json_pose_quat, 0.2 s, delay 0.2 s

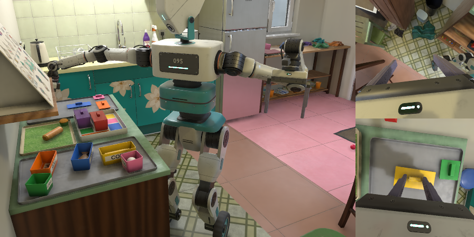R 182 -864 35, 19 -18 -97, -69 -72 0, 56. L 225 499 220, 26 0 -97, 0 -100 0, 128. Base. Camera 1418 600 675, -83 -40 -39, -42 91 -2
{"right": {"position": [0.182, -0.864, 0.035], "rotation": [0.048, 0.920, -0.370, 0.123], "gripper": 0.056}, "left": {"position": [0.225, 0.499, 0.220], "rotation": [0.000, 0.991, 0.001, 0.131], "gripper": 0.128}, "base": [0.000, 0.000, 0.000]}

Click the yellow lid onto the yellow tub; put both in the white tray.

{"right": {"position": [0.182, -0.864, 0.031], "gripper": 0.016}}
